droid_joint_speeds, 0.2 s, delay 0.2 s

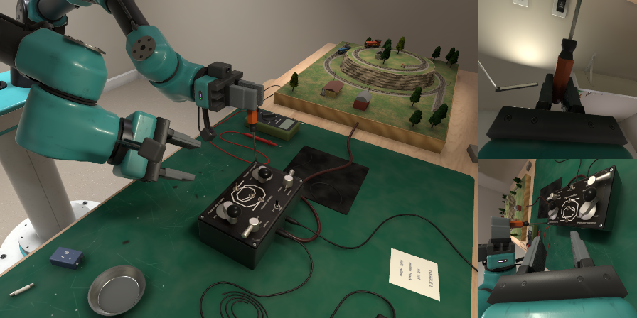R joints -1 63 37 37 47 156, 927 -160 149, 56 66 -50, 25 -71 -66, 44. L joints -19 68 50 32 -35 -45, 961 5 205, 100 -2 5, 2 100 -5, 17. Camera 1196 -489 465, -37 71 -60, 87 49 4

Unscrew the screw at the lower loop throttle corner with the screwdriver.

[0.00, 0.00, 0.00, 0.00, 0.00, 0.00, 0.53, 0.17, -0.06, 0.31, -1.75, 0.03, 1.37, 1.00]
